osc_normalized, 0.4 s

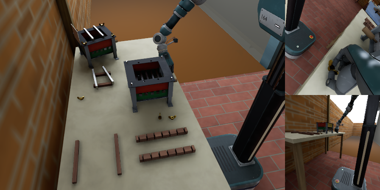R 368 -372 797, -1 0 -100, -18 98 1, 4, tips 18 33 106, 18 59 108, 6 44 69, -10 40 61, -21 40 55. Base. Camera 686 648 1594, -10 -72 -68, -98 18 -4

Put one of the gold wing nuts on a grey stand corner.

[0.030, 0.023, 0.434, 0.000, 0.000, -0.021, 0.98, 0.000, 0.000, 0.000, 0.000, -0.006, 0.001, 0.000, 0.000, 0.000, 0.000, 0.004, -0.007, 0.000, 0.000, 0.000, 0.000, 0.000, 0.000]
